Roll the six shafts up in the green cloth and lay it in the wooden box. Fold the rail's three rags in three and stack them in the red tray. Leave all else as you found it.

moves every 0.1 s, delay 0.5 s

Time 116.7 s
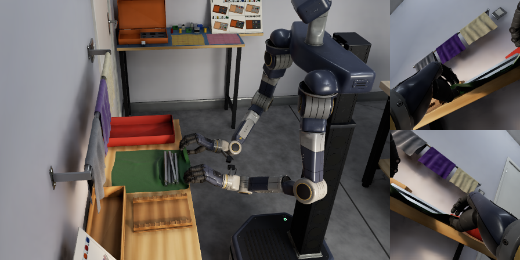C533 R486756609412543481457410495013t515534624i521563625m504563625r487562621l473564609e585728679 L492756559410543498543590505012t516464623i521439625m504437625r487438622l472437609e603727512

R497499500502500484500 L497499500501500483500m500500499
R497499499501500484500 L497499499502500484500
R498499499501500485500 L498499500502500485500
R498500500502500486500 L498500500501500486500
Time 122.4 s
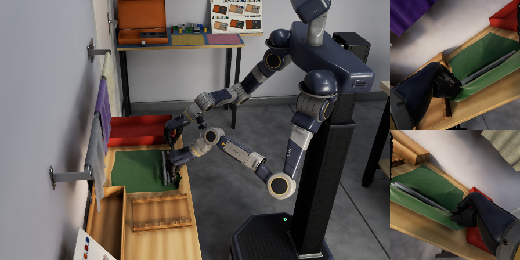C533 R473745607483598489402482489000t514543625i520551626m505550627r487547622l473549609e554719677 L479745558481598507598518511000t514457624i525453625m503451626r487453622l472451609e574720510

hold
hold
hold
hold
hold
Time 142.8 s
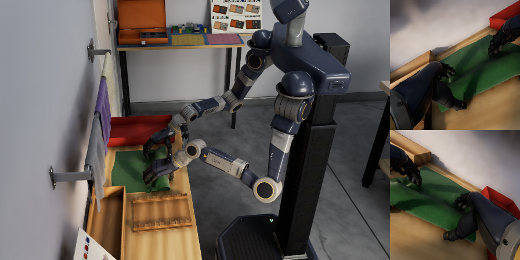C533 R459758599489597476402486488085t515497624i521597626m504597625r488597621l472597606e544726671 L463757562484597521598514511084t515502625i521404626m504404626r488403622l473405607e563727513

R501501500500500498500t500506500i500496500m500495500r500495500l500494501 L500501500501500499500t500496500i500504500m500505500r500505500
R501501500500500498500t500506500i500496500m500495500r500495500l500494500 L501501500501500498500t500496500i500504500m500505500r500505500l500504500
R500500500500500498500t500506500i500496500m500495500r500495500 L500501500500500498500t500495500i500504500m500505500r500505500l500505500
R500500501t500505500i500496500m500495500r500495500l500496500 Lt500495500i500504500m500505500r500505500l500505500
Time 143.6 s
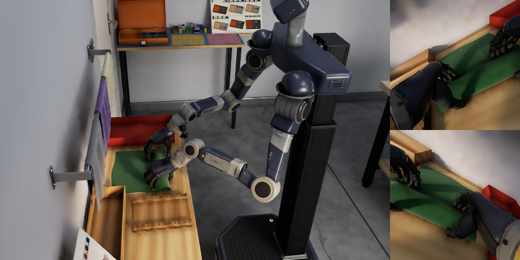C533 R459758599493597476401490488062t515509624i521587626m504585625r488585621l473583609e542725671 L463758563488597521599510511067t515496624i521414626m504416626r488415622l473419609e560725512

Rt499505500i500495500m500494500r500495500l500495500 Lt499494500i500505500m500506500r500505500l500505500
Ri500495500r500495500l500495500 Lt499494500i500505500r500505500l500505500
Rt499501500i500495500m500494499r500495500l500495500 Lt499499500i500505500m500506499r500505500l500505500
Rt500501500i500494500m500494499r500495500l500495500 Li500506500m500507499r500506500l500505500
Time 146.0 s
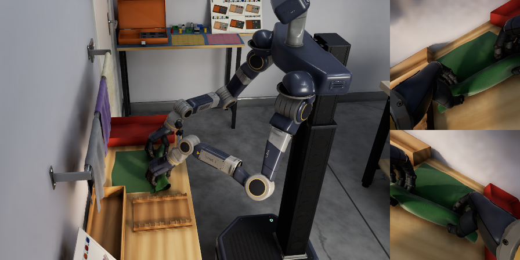C533 R458756599505597478401503489030t515520624i520560624m504570625r488563622l473564609e533720672 L462756562500597523599498511031t516485624i521444624m504435625r487435621l473440609e552721509

R495495500502500481500t500508499m500495499r500499500l500498500 L495494500502500481500t500490499i500506499m500506499
R495495500501500481500t501510499i500495499m500495499l500498500 L495495499502500482500t500489499i500507499m501507499l500503500e469474512
R495495499501500483500t500510499i500495499m500494499l500498500 L494495499501500483500l500503500
R495496499502500485500m500496500r500499500l500497500 L494496500501500484500t500494499i500505499m500505499
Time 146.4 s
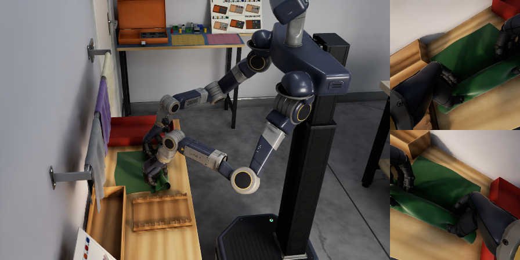C533 R457756599530593481405529489028t515518624i521559625m504565625r488561622l472559609e520712669 L461756562526593525595471511027t516485624i521445625m504441625r487436621l472446610e539713510

R495498499502500486500t500504500i500496500m500496500l500497500 L496497500501500486500t500494499i500505499m500505499
R496498500501500488500t500505499i500496499m500496499l500497500 L497498500501500489500t500493499i499505498
R498498500501500492500t500507499i500495499m500495499r500499500l500497500 L497498500501500492500t500493499i499505498m500504500
R499498500501500495500t499501501i500500501m500498501r500496500l500496500 L499499500501500495500t500493498i499504498m500504499r500501500
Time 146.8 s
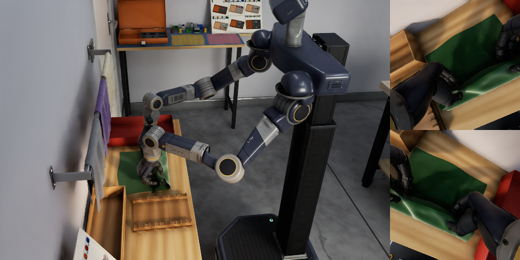C533 R455754599555582484417554490014t516527623i521553624m504560624r488560622l472556609e510703661 L459754562550582528583446510010t516475623i521451624m504447625r487436621l472450610e526702515

R500499500500500497500t500501502m500497502r500495500l500499500 L501499500500500497500t499499501i501497501m500501501r500503500
Rt500501501m500497501r500495500l501502500 L501499500t500499502r500504500
Rt500505501r500495500 Lt500498502i501494502m500495501r500504500l500496500
Rt500505500 Lt500495501r500504500
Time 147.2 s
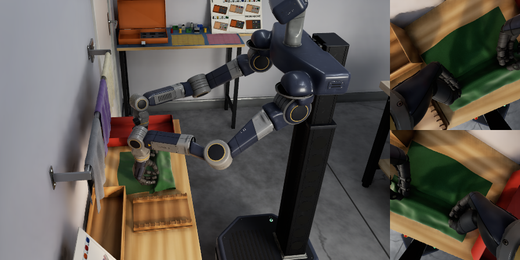C533 R453753599569571485428569492003t515533623i521548624m504555624r488559622l472552609e503696651 L457753562564571530572431508000t516468623i520456623m504453624r487436621l472451610e518695522

Rt500506500 Lt500494500r500504500
Rt500506500 Lt500494500r500504500
Rt500503500i500501500l499501500 Lt500502500i500490501m500491501r500498500l500493500
R500498501500500502500t500494501i500509502m500509502r499509501l498508501 L500498499500500502500t500512500i500484500m500487500r500489500l500484500
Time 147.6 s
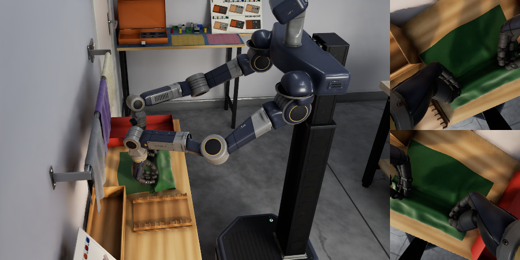C533 R453752598571569485430571492001t515535624i521550625m504551625r488553622l473552610e503694649 L457752562566569530570429508000t515467624i521453624m504453625r487440621l472450609e517694524

R498496501500500505500t500481501i501520502m500524502r499524501l498523502 L498496499499500505500t500520500i500475501m500478501r500485500l500481500
R495495501500500508500t500475500i500526500m500526500r500527501l500526500 L495495499499500508500t500524500i500478500m500479500r500482501l500479501
R492493501500500511500t500477499i500519499r501518499l501519499e502501511 L493494499499500511500i500484499m500485500l499483500
R489493502499500513500i500514498m500512498r501509499l502510498e503501514 L490492498498501513500i500492499m500489500r500488500l501488499
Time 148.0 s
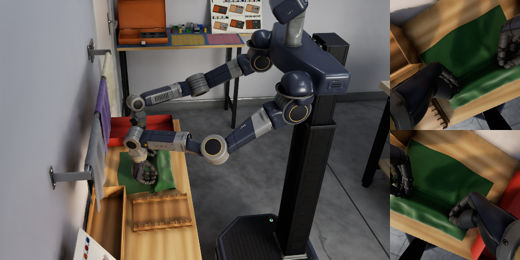C533 R453753598571569486430571492000t515540625i521552626m504551625r488551622l473553610e503694650 L457753562566569530570429508000t515461625i521447626m504448625r487444621l472446610e517694524

R489493502499499515500t500494499i500507499r500506499l501506499 L489492498497501514500
R488493502500499516500 L488493498497501516500m500496500
R487493501500499516500 L487493498498500516500t500501500
R488494501499500515500 L488494498498500515500
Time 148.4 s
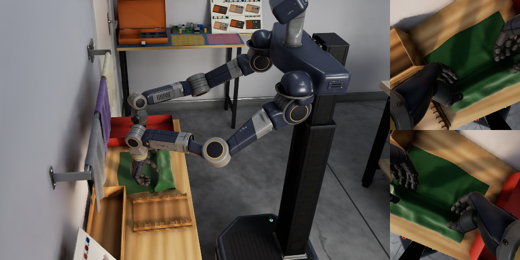C533 R450751599563577485422562492045t515516625i521576626m504577626r487578623l471579610e504695654 L454751561558576529578438509050t515486625i521420626m504423625r487424622l471420611e519696520

R488497501499500514500 L489497498498500514500e506504492
R487500501500500514500 L488500498498501514500
R487503500500500514500 L487504498497501514500
R487507500500500515500 L487508497497500514500
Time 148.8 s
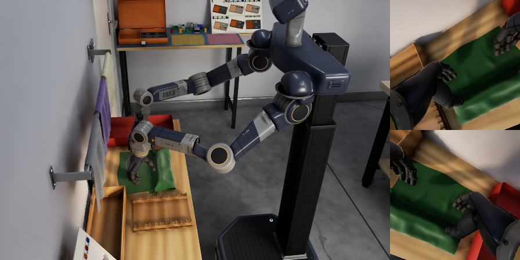C533 R443749599543589485410542490058t515511625i521583626m504583625r487583622l472585610e506698660 L447748560539589524590458510058t515489625i521417625m504417626r487417622l473414609e523698516

R486510500500500515500 L486510497498500515500
R487511500500500514500 L487510497498500514500
R488511500500500512500 L489510497498500512500
R492508500500500509500 L492508498498500509500
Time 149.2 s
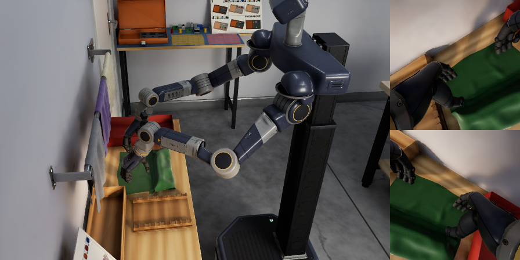C533 R436749599524596484403522489058t515511624i521583626m504584625r487584622l472585610e509701663 L441749559520596520597478511058t515490625i521417625m504416626r487416622l473414609e526701513

R496505500500499506500 L495506499499500506500
R498502500
R500500500500500501500
hold
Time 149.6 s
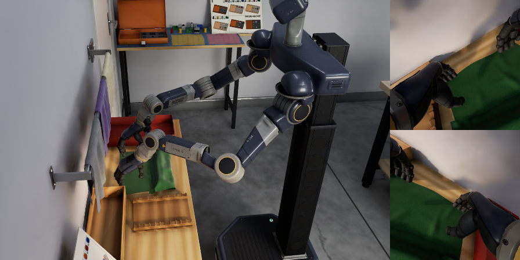C533 R429754599504599484401502489058t515511624i521583625m504584625r487584622l472585610e512705664 L434754557500599517599498511058t515490625i521417625m504416626r487416622l473414609e530705513

hold
R501502500e498498501 L502501501
R501504500e499499500 L503504501
R501506501500500501500e500501499 L503507501499500501500
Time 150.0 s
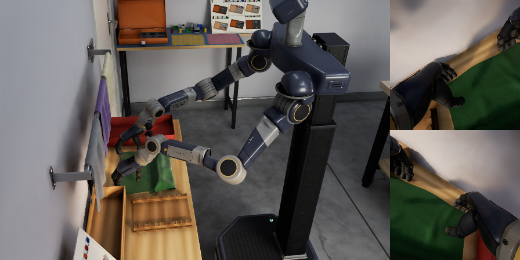C533 R427755599498599484401497488058t515511624i521583625m504584625r487584622l472585610e514707664 L432755557495599516599503511058t515490625i521417625m504416626r487416622l473414609e531707513

R501507500 L504508501
R501507500500501501500 L504507501500500501500
R501505500 L503504501
R501503500500500501500 L502502500500500501500
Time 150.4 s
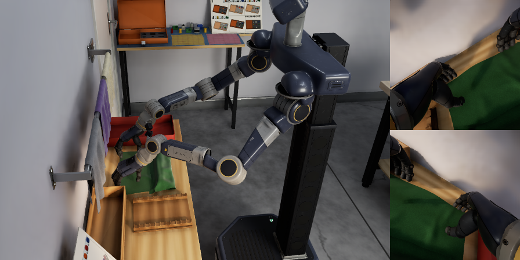C533 R427756599498599484401497488058t515511624i521583625m504584625r487584622l472585610e513707664 L433756557495599516599503511058t515490625i521417625m504416626r487416622l473414609e531707513

hold
hold
R502503500t500506500i500496500m500496500r500496500l500497500 L502503500t500496500i500504500m500504500r500504500l500504500
R503503500t500507500i500495500m500495500r500495500l500496500 L503503500t500495500i500505500m500505500r500505500
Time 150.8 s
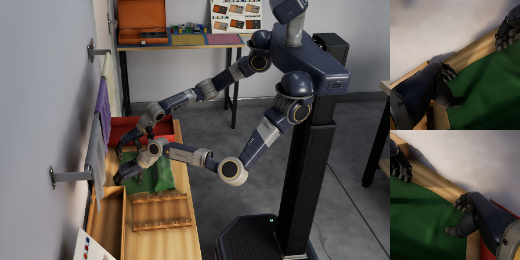C533 R427759599497599484401495489058t515510624i521583625m504584625r487584622l472585610e514708664 L434759558494599515599505511058t515490625i521417625m504416626r487416622l473414609e532709514

R505503500i500495500m500495500r500495500 L505502500i500505500m500505500r500505500l500504500
R506503501i500495500m500495500r500495500l500497500 L506502500t500496500i500505500m500505500r500505500l500504500e502500498
R507503501t501504500i500495500m500495500r500495500l500497500 L507502501t500496500i500505500m500505500r500505500l500504500e503500497
R508502501t501504500i500495500m500495500r500495500l500496500 L507502501t500496500i500505500m500505500r500505500l500504500
R509502501t500503500i500495500m500495500r500495500l500497500 L508502501t500497500i500505500m500505500r500505500l500504500
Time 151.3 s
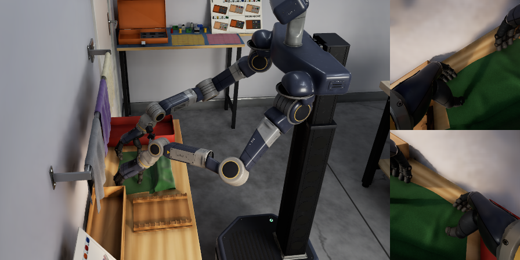C533 R427759599497599484401495489055t515511624i521581626m504581625r487582622l472583610e514708664 L434759558493599515599505511055t515488624i521419625m504419626r487419622l473417609e533709513

R510502501t500503500i500494500m500495500r500495500l500496500 L509502501t500497500i500505500m500506500r500505500l500504500
R509502501t500502501i500494500m500495500r500495500l500496500 L509501500t500498501i500505500m500506500r500505500l500504500
R508501501t500501501i500494500m500495500r500494500l500496500 L508501500t500498501i500505500m500506500r500505500l500504500
R506501500t500501501i500494500m500495500r500494500l500496500 L505501500t500498501i500505500m500506500r500505500l500505500
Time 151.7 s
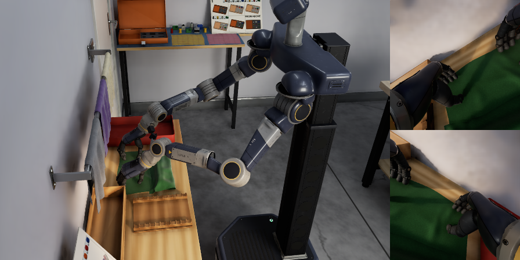C533 R430759599497599484401495489041t515519624i521575626m504575625r487575622l472579610e516709665 L436759558493599515599505511041t515481624i521426625m504425626r487425622l473422609e534710512

R504502500t500502500i500494500m500495500r500494500l500495500 L504502500t500497500i500505500m500506500r500505500l500505500
R503502500t500503500i500494500m500495500r500494500l500495500 L503502500t500496500i500505500m500506500r500505500l500505500
Ri500494500m500495500r500494500l500494500 Lt500496500i500505500m500506500r500505500l500505500
Rt500503500i500494499m500495500r500494500l500494500 Lt500496500i500506500m500505500r500506500l500505500
